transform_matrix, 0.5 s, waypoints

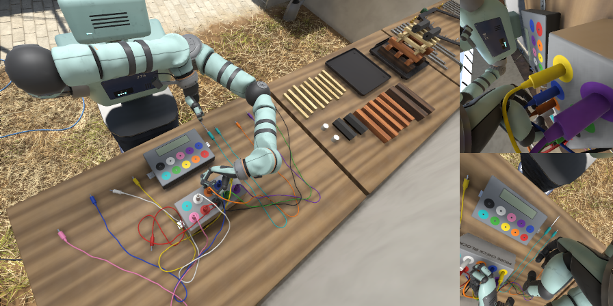R 434 138 1036, 91 4 -40, -40 28 -87, 11, tips 14 23 90, 14 56 92, 5 36 62. L 621 72 944, 40 -76 -52, 90 43 7, 8, tips 15 -25 90, 16 -55 91, 6 -36 60. Base. Camera 786 -38 1584, -35 33 -88, 47 87 14
right matrix: -0.081 -0.396 0.915 0.434 -0.958 0.285 0.039 0.138 -0.276 -0.873 -0.402 1.036; gripper: 0.011; thumb: 0.014 0.023 0.090; index: 0.014 0.056 0.092; middle: 0.005 0.036 0.062
left matrix: -0.172 0.902 0.396 0.621 0.497 0.427 -0.755 0.072 -0.850 0.067 -0.522 0.944; gripper: 0.008; thumb: 0.015 -0.025 0.090; index: 0.016 -0.055 0.091; middle: 0.006 -0.036 0.060
base: 0.000 0.000 0.000

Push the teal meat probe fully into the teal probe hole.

right matrix: -0.086 -0.399 0.913 0.434 -0.954 0.298 0.041 0.138 -0.289 -0.867 -0.406 1.037; thumb: 0.014 0.023 0.091
left matrix: -0.454 0.816 0.357 0.579 0.547 0.572 -0.612 0.108 -0.703 -0.083 -0.706 0.974; gripper: 0.011; thumb: 0.014 -0.023 0.091; index: 0.014 -0.057 0.091; middle: 0.005 -0.037 0.063
base: 0.000 0.001 -0.001
